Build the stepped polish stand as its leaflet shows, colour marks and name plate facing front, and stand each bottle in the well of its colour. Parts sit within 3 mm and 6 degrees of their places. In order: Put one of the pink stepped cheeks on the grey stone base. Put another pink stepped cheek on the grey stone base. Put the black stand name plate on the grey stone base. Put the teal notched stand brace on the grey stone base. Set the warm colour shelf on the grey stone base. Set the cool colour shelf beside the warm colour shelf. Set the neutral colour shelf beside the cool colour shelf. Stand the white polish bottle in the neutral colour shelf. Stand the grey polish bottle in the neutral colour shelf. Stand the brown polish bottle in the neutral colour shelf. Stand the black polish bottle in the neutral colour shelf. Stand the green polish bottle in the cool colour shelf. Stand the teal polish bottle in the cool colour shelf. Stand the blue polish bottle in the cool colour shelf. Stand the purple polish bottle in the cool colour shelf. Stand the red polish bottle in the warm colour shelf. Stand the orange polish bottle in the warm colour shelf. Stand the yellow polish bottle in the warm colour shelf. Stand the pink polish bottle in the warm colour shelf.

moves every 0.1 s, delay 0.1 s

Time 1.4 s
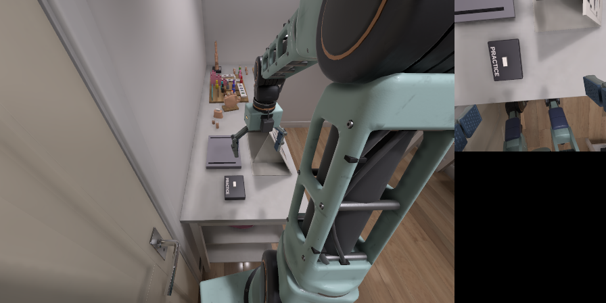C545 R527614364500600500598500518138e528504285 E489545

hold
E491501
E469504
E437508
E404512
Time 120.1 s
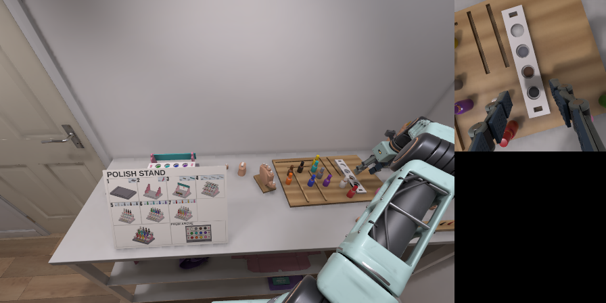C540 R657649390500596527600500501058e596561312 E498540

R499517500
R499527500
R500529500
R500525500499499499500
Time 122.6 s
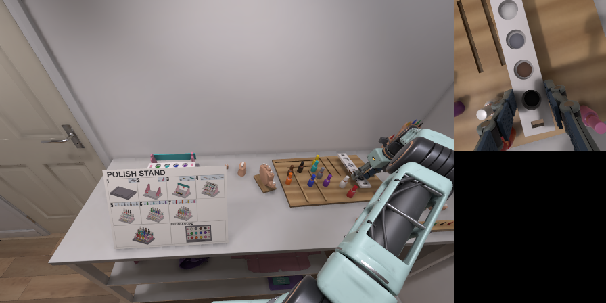C540 R656656390500596527600499501043e596563313 E498540

R459473507500491500500
R450480508500488500500
R447487508500486500500
R446489509500485501500
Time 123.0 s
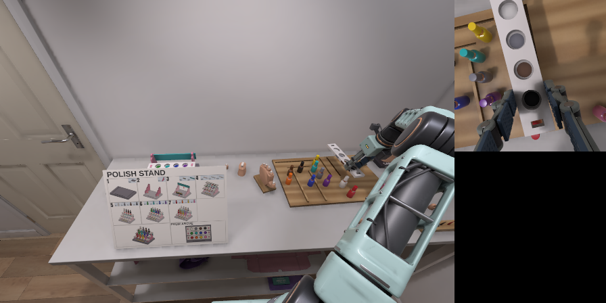C540 R640643393498596527599499514043e588548311 E498540

R446491509500485501500
R446491509500485500500
R445491509500485500500
R446491509500486501500
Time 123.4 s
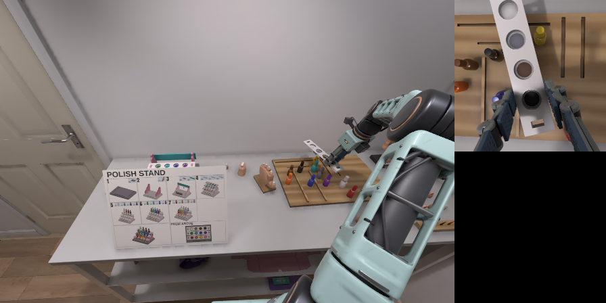C540 R617639398492596525593498536043e580538310 E498540

R447491508500486501500
R446491509500485501500
R445491509500485500500
R446492509500485500500
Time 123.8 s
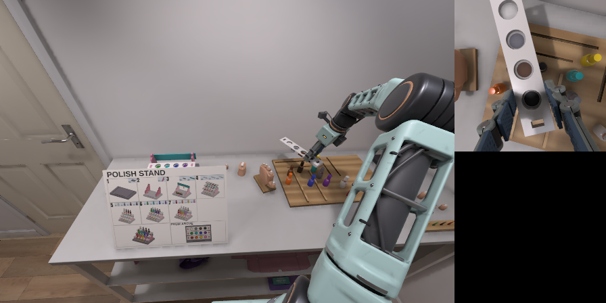C540 R593635402486596523583499556043e572533311 E498540

R445493508500485501500
R445493508501485501500
R447494508501486500500
R446494509500485501500
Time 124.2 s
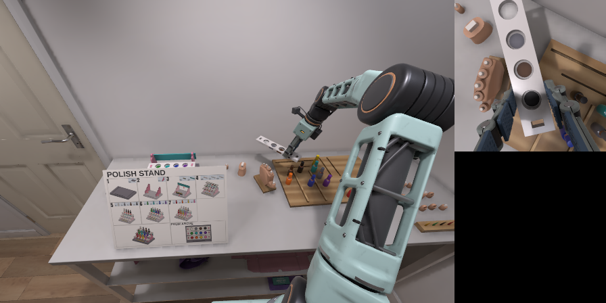C540 R569632406481596519569499573043e565531313 E498540

R445495509500485501500
R445496509500485501500
R445496509501485500500
R447496508501486501500
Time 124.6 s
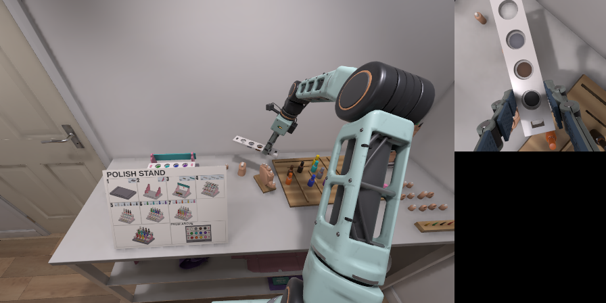C540 R545630410477596514550499586043e558532318 E498540

R447497509501486501500
R446497509501485501500
R445497509500485500500
R446497509500486500500
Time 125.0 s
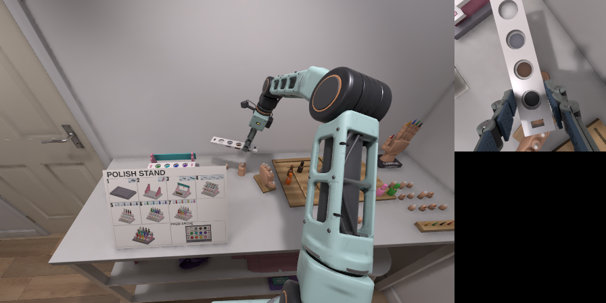C540 R521629415474596509530499596043e550536325 E498540

R446497508501486501500
R447497508501486501500
R448497508500488501500
R451499508500490501500
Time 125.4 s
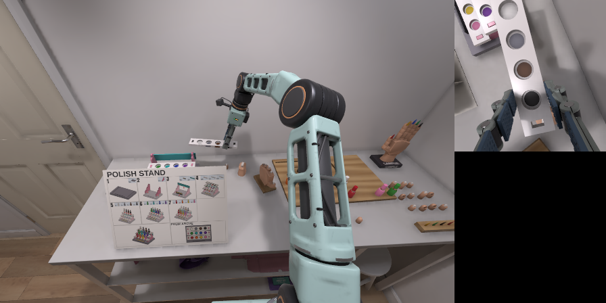C540 R498627419473596504508498600043e538544333 E498540

R463501507501494500500
R477503504501497500500
R489502502
R497500501500500501500
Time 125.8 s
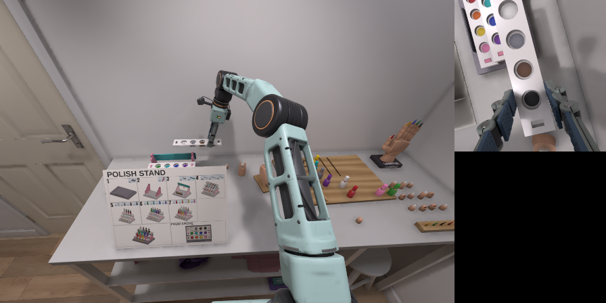C540 R481628422473596501497498600043e527552338 E498540

hold
R501500500
hold
B500505500
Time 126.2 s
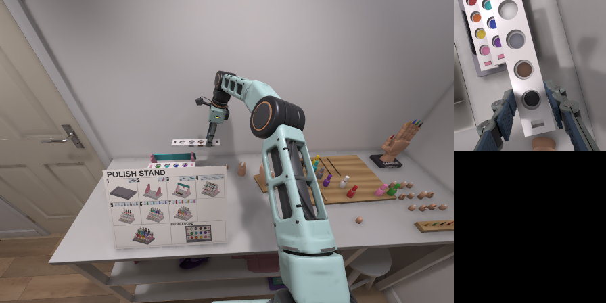C540 R480628422473596501497498600043e527553338 E498540

B500513501
B499521501
B499526502
B499529502
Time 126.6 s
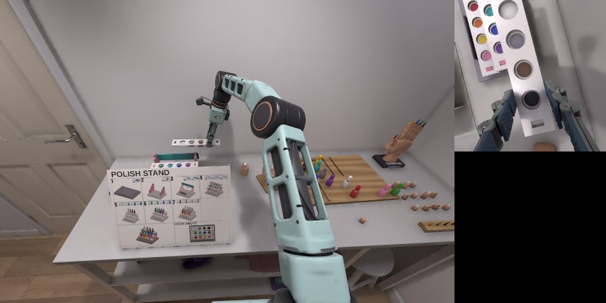C540 R480628422472596501497499600043e527553338 E498540

B499529502
B499525501
B499519501
B500512501
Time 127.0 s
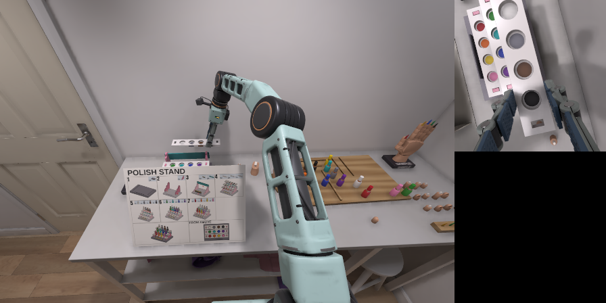C540 R481628422473596501497498600043e527553338 E498540

hold
hold
hold
hold
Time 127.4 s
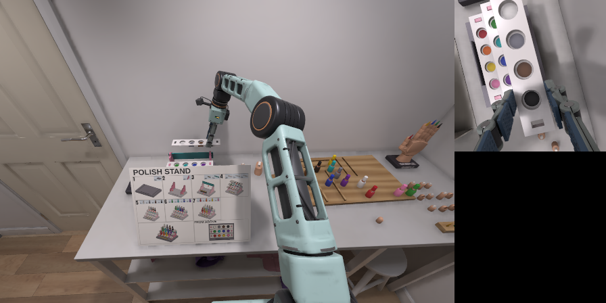C540 R480628422473596501497498600043e527553338 E498540

hold
hold
hold
R492506499
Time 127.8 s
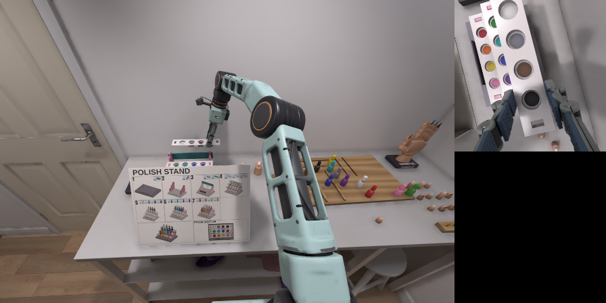C540 R480628422473596501497498600043e527553338 E498540

R484512498
R478518498499500500500
R478519498
R486519499
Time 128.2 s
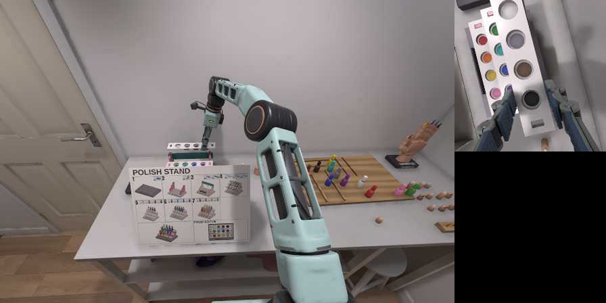C540 R473634421473596500497500600043e524556339 E498540

R494515500500500500500
R500508500
hold
R500499500
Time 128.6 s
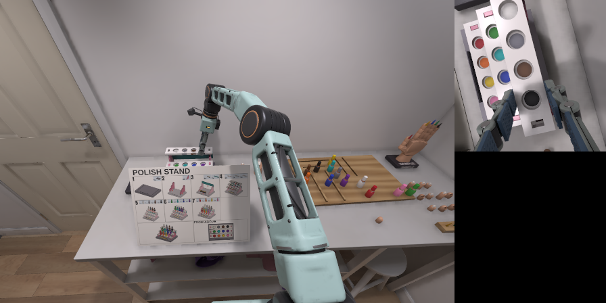C540 R471640421473596500497500600043e521559340 E498540

hold
hold
R500501502500499500500
R500502503500499499500
R499503502
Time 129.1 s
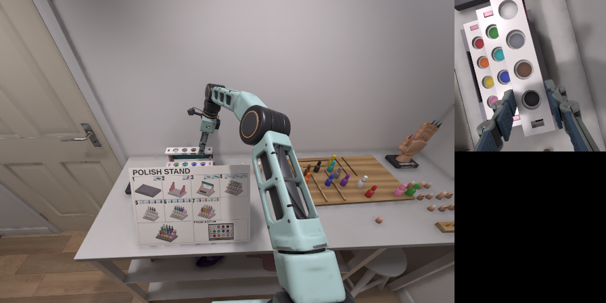C540 R471639422473596500497500600043e521560341 E498540

R499503501
R500502500
R500502500
R500502500
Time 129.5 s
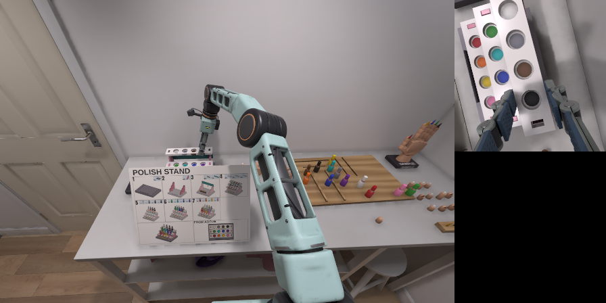C540 R470641422474597499496500600043e520562341 E498540

R500502500
R500503500
R500503500
R500504500
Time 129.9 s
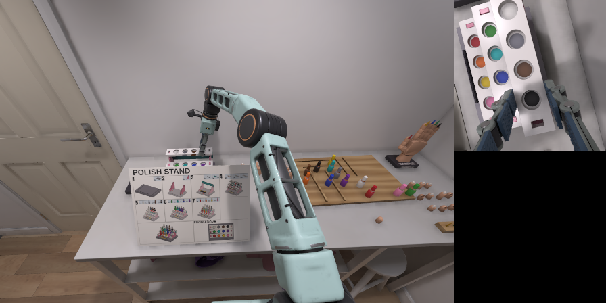C540 R470642422474597499496500600043e520562341 E498540

R500504500
R500504500
R500503500
R500502500
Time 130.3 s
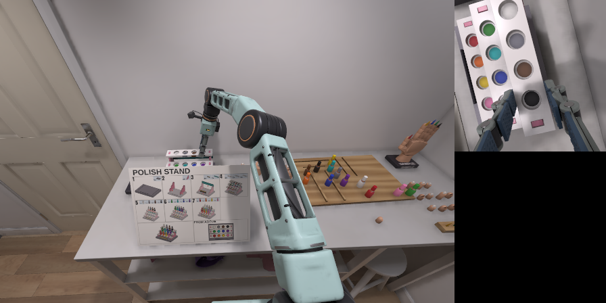C540 R470644422474597499496500600043e520563342 E498540

hold
hold
R500500500500500500510
hold
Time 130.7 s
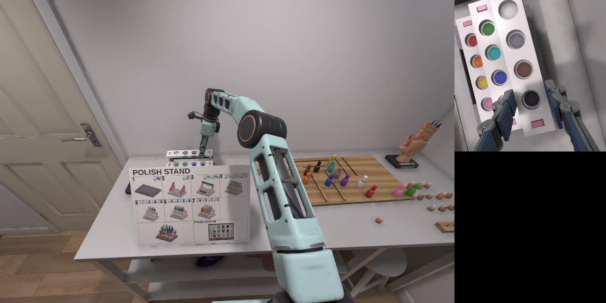C540 R470644422474597499496500600043e520563342 E498540

hold
hold
hold
hold
R502492499
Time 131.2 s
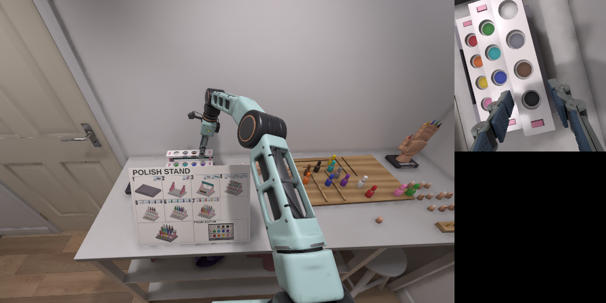C540 R470644422474597499496500600053e520563342 E498540

R507483498500501500478
R522479496500503500500
R537481493500505500500
R548484492500509500500
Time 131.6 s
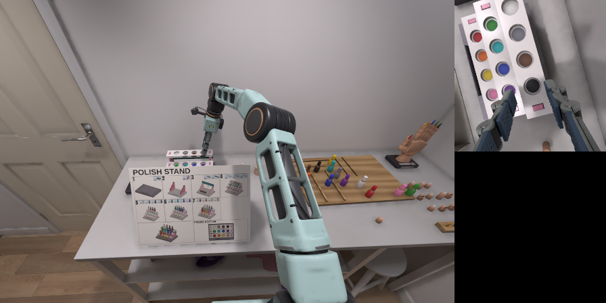C540 R477638421474597500500500600038e524557340 E498540

R552487491500512500500
R553490491500513500500
R554492491499513500500
R554494491499513501500
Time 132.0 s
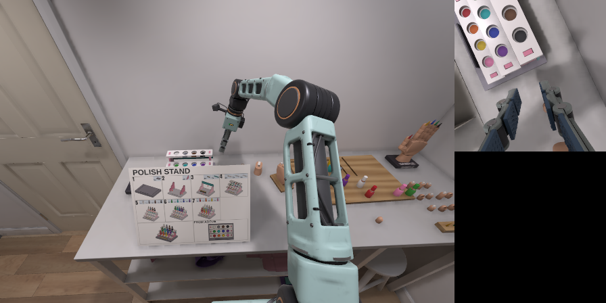C540 R500633417474596506518499598031e538543332 E498540

R555496491500514501500
R555497490500514500500
R555497491499513500500
R554498491499513500500
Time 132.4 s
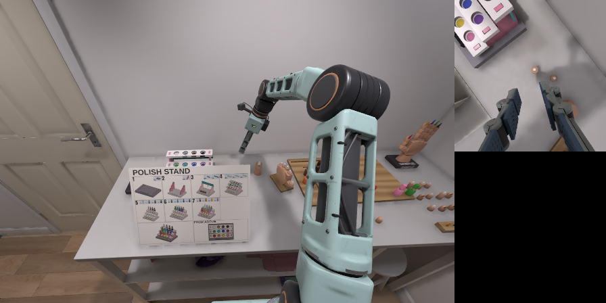C540 R524631412475596511538499593031e549534323 E498540

R554499491500514500500
R554500491500514500500
R555501491500513500500
R554502491500513500500
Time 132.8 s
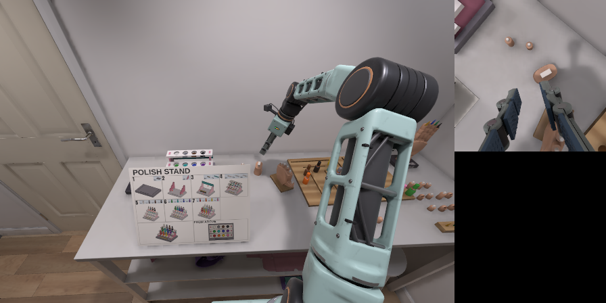C540 R548630408477596516556500583031e557530316 E498540

R554502491500514500500
R555502491500514500500
R555503491500514500500
R556504491500514500500
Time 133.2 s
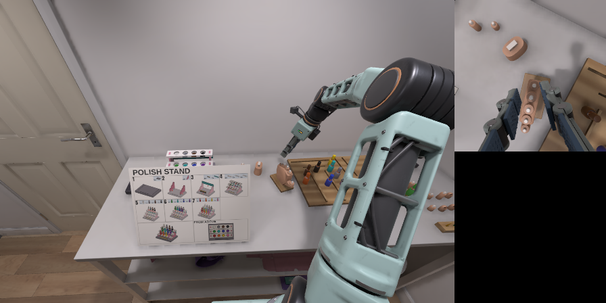C540 R572631403480596521572500569031e565529311 E498540

R554505492500513500500
R554507491500514500500
R554508491500514500500
R555509491500514500500
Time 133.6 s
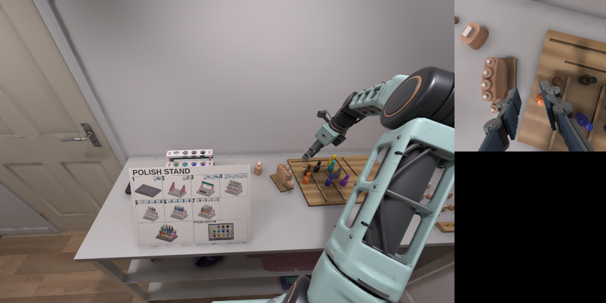C540 R595634399484596525585500552031e572531308 E498540

R554510491500514500500
R554512491501514500500
R553512491501513500500
R554512491500513499500
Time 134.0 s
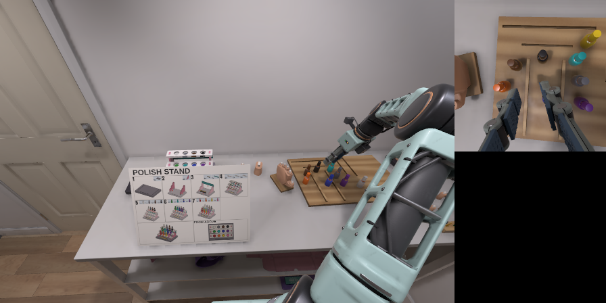C540 R619638394489595528594500534031e581536308 E498540

R554512491500514499500
R553513491501514500500
R553513491501513500500
R552513491501511499500
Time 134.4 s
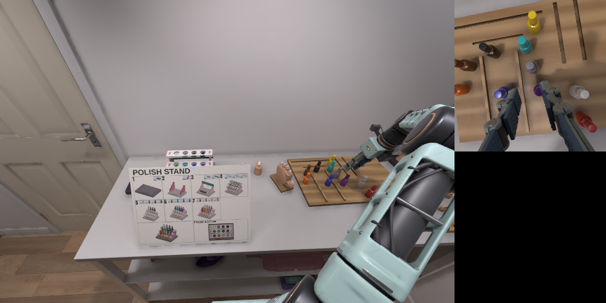C540 R643644390495595530599501514031e589545308 E498540

R547512492501508499500
R534512494500505500500
R520511497500503500500
R508506500
